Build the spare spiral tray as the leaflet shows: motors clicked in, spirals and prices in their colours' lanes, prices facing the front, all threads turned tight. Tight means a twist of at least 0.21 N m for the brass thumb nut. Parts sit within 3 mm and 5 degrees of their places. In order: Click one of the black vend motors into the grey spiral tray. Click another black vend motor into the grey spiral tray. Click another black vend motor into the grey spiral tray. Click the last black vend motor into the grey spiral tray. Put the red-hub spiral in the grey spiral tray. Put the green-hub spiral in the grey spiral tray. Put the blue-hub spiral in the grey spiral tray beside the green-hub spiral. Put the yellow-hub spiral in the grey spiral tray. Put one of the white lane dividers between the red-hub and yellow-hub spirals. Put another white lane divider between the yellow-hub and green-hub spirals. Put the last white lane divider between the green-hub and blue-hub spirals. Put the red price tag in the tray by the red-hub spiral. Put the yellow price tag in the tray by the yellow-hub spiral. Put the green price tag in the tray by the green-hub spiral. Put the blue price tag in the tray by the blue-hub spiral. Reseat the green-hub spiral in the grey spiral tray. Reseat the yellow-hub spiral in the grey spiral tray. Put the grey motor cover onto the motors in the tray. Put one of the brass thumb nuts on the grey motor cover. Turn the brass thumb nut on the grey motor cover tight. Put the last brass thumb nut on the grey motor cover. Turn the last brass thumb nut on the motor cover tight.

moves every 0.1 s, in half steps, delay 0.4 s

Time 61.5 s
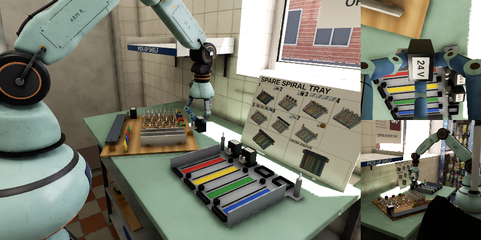C521 R521578458499600500599501488033t500475645i522513645m479511645e464460421

R586500428498494499500
R585504430500494500500
R583510429500494500500
R579518432499494497500
R574530438499494497500
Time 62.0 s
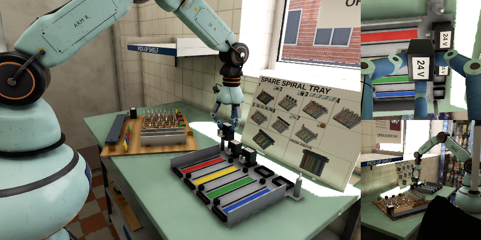C521 R544578438499600500600501494033t500475645i522512645m480512645e475467412

R561540447501494498500
R542548463500496500500
R526546479
R511540490i472479480m526484484
R504524497
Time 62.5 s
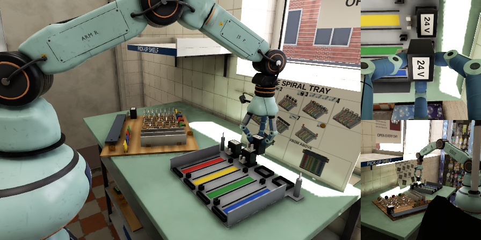C521 R566583420499600500600501500033t500475645i522512645m480512645e488483403

R500508500
hold
hold
R500500500
R501504498501498498500
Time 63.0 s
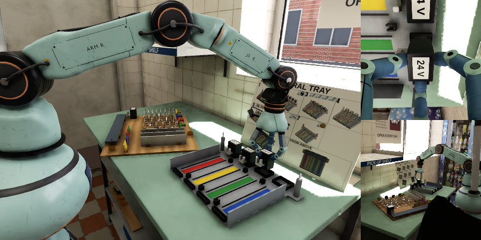C521 R571593416499600500600501501033t500475645i522512645m480511645e494495401

R501508498503498499500
R501510498504500500500
R501512498504500500500
R501510498
R500510500502500501500
R500510500
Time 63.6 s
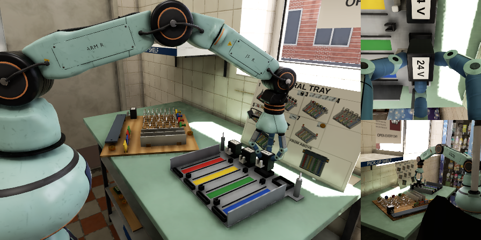C521 R571594416500600500600500502033t500475645i522512645m480511645e494495400

R500510500
R500510500
R500512500i471479479m525484485
R500512500
R500510500
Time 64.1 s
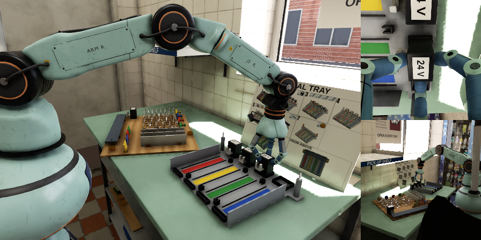C521 R571597416499600503600501502033t500475645i522512645m480511645e494497399

R500514500
R500518500
R499522502
R499528502
R498532499i471484481m528485482
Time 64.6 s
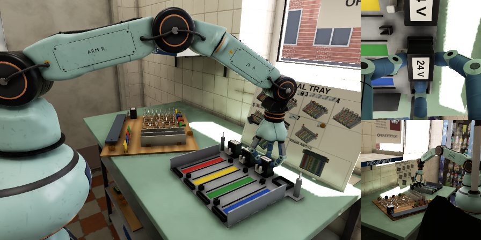C521 R571599416500600503600500502033t500475645i522512645m479511645e495498399

R498536499
R499538502
R498538504
R504502502
hold
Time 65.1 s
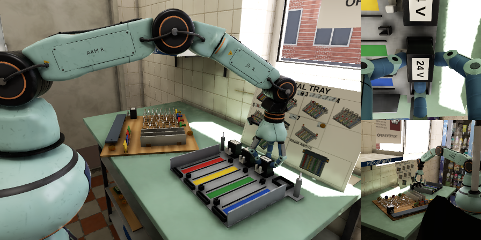C521 R571600416500600503600500502032t500474645i522512644m480510644e495499399

hold
Ri473483482m525487485
hold
hold
hold
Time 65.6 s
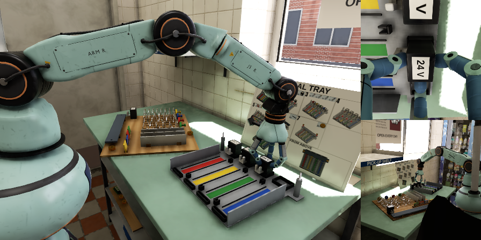C521 R572600415499600503600501502030t500475645i520513644m482510642e495500399

R503502504
R503498504
hold
R504498502501500498500
hold
hold
R500500500500500500500
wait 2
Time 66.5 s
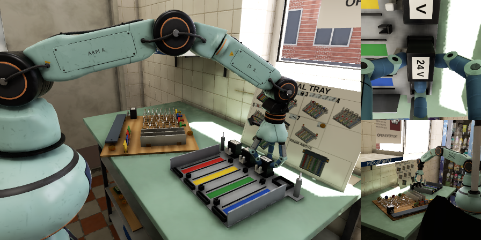C521 R572600415499600503600501502031t500474645i520513644m482510643e495500399

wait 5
R500500500t500518492i480487489m518490490
Rt500505498i494496498m506497498
Rt500499500i501501500m499500500
Rt500497500i503501500m497502500
Rt500497500i502501500
hold
hold
Rt500497501
R500498500
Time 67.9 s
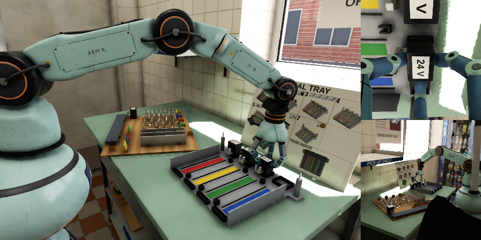C521 R572600415499600503600500503034t500473645i522515645m480511643e495499399

R500484500t500496501
R499466502500502500500
R490450511501504498500
R474446523500508500500i503501501m496502502
R452456541500512500500t500499501i505501501m495503503
R436472556499518502500i505501501m494504503
R427484565499520502500t500498501i504501501
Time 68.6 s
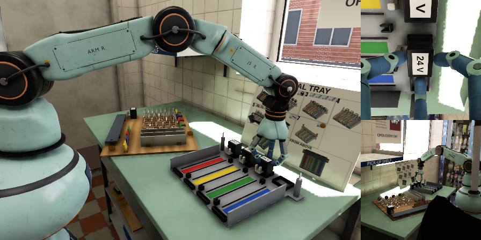C521 R572597415500600503600500502039t500469645i523515645m478512643e495497399

R423494568499522502500m497502501
R419498572499524502500
R416500573499524502500
R416500573500522500500
R416500573502522501500
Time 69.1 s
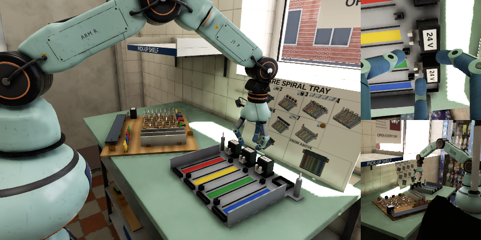C521 R560587425500600503600500491046t500468646i527516646m474515646e486480405

R416500573501522503500
R415500575499524502500
R416498573499524502500
R414500574501524503500
R416500573502522501500
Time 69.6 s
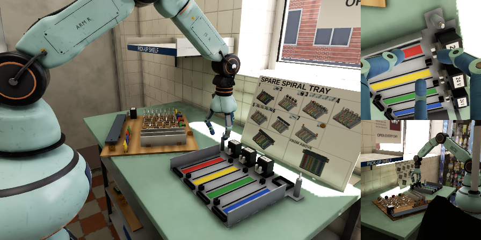C521 R535587446501600502595500468049t500467646i528517646m472516646e475468416

R416500573499524502500
R416498573499524502500
R415500575502524501500
R416500573502522501500
R414500574499522502500
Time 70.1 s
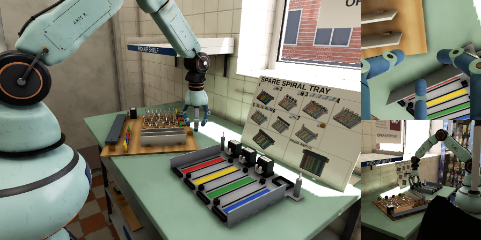C521 R512586466501600502585500448049t500467646i528517646m472516646e463463426

R414500574499524502500
R416500573499524502500
R415500575502524501500
R416500573502524501500
R416498573499524502500
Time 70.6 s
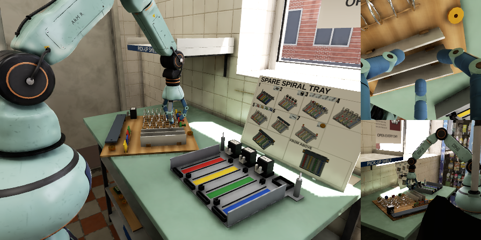C521 R489586486501600501572500431049t500467646i528517646m472516646e452461436

R414500574499524502500
R416500573502522501500
R416500573502522501500
R416500573500524500500
R416500573500524500500
